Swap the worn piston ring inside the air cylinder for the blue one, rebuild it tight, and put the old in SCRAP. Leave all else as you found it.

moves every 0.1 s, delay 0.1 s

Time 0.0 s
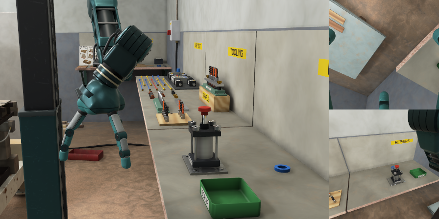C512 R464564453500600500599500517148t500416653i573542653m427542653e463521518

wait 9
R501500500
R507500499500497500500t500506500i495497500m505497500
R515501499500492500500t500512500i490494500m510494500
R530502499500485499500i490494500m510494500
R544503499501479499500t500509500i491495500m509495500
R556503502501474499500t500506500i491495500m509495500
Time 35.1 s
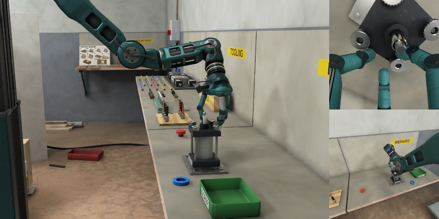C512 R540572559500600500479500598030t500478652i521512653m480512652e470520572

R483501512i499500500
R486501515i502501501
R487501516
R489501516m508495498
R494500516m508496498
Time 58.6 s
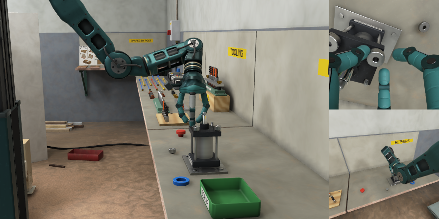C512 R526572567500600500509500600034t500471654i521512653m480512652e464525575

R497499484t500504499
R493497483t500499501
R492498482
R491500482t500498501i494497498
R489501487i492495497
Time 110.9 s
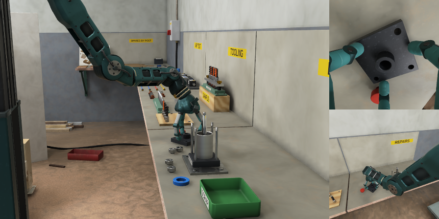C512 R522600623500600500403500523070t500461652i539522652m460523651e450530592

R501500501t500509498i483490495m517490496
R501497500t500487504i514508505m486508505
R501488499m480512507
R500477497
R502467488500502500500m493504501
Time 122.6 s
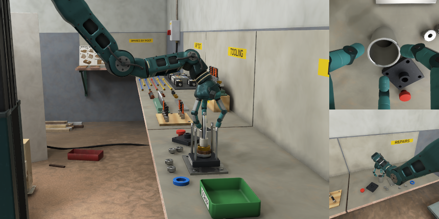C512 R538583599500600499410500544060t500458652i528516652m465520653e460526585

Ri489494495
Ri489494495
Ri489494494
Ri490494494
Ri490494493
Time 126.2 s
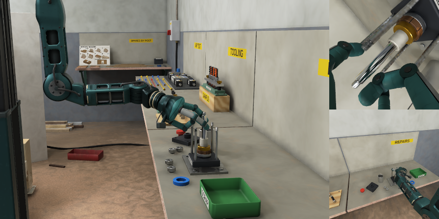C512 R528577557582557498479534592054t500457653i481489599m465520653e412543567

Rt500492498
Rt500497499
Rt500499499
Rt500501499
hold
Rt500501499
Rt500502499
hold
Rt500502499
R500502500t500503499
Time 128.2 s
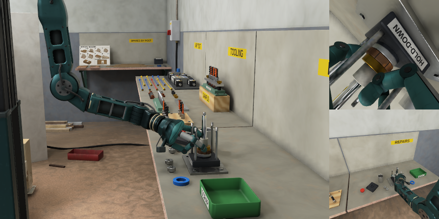C512 R528597557582557497480534592053t500458646i481489599m465520653e418543568

R500507500
hold
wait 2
Rt500508499m509495501
hold
Rt500507499m510494500
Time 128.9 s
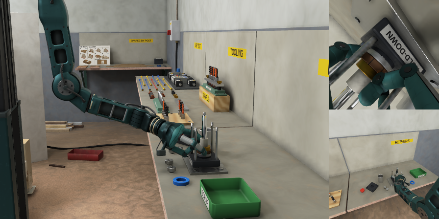C512 R528599557582557497480534592048t500461646i481489599m468518653e418543568

Rt500508497m510494499
Rm512493498
hold
Rt500508497
hold
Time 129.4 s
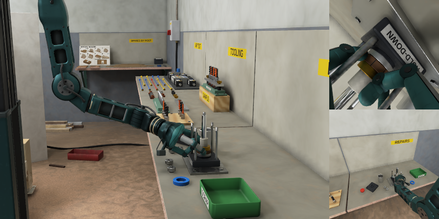C512 R528599557582557497480534592043t500465645i481489599m472516655e418543568

Rt500509497
hold
R500500500499500500500
hold
hold
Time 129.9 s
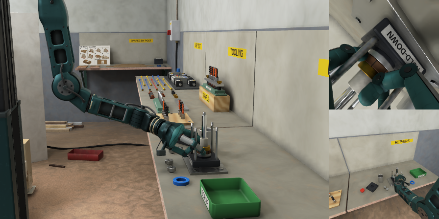C512 R528599557582557497480535592043t500466644i481489599m471517655e418543568

R500501501
hold
R500500500502500500500
R500499500503500500500
R500498500
R500498500
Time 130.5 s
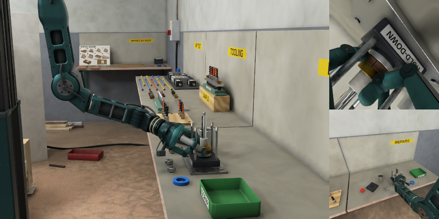C512 R528599557582557498480532592042t500466644i481489599m471517656e418543568

R500497500
hold
R500497501
hold
hold
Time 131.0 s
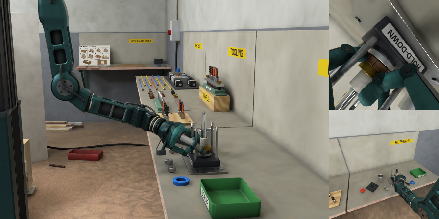C512 R528598557582557498480532593042t500466644i481489599m471517656e418543568

hold
R500499499
hold
R500498499
R500497500
hold
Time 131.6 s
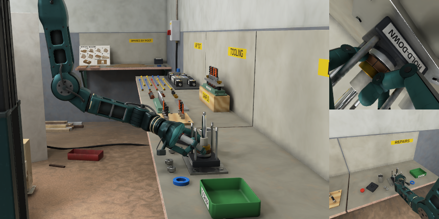C512 R528598557582557498480532592042t500467644i481489599m471517656e418543568

R500497500
hold
R499498500
hold
hold
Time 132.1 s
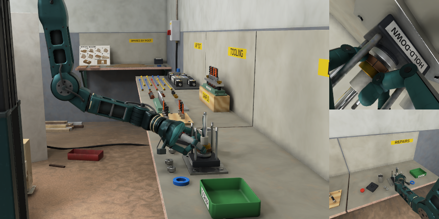C512 R528597557582557498480532592042t500467644i481489599m471517656e417543568

R500499500
hold
hold
R500498500
hold
R499497500
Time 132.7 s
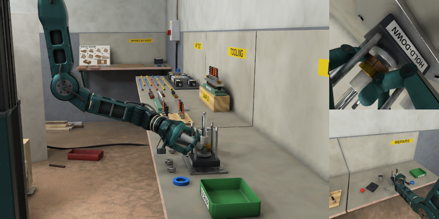C512 R528597557582557498480532592042t500467644i481489599m471517656e417543568

hold
R500497500
hold
hold
hold
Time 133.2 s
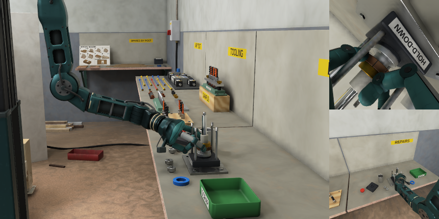C512 R528596557583556498480532592042t500467644i481489599m471517656e417543568

R499494500
R499488500
R500480500
R500474500
R499471500
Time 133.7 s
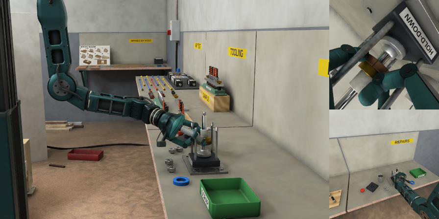C512 R528588557582557498480532593042t500467644i481489599m471517656e414543567

R499471500
R500471501
R500471500
R500471500
R500471500
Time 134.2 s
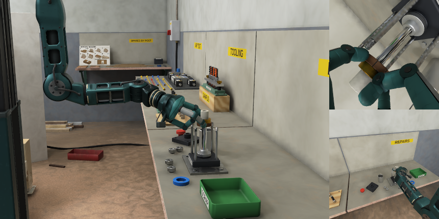C512 R528573557582557498480532593042t500467644i481489599m471517656e411543567

R500471500
R500472501
R499478502
R497485505
R493495511
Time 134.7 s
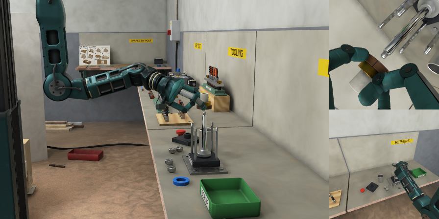C512 R527560558582557498480532593042t500467644i481489599m471517656e412543567

R489505517500499501500
R485514523
R483520526500500501500
R482523528501500501500
R482524528501500502500
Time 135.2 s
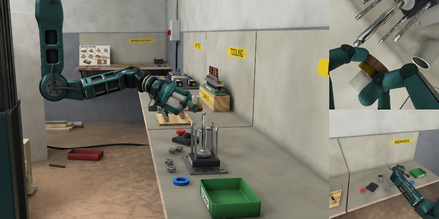C512 R520568570582558498479532593042t500467644i481489599m471517656e407543565

R482525528
R482525528
R483527526500499501500
R484529524500499502500
R486531521501500502500
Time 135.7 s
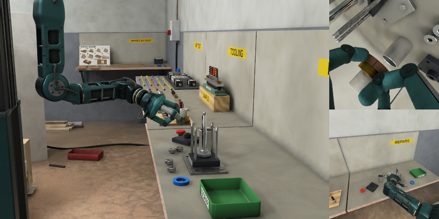C512 R511582585580560499478531593042t500467644i481489599m471517656e408543564

R488534519501500502500
R491535514
R494533510500499502500
R497526505
R499519503
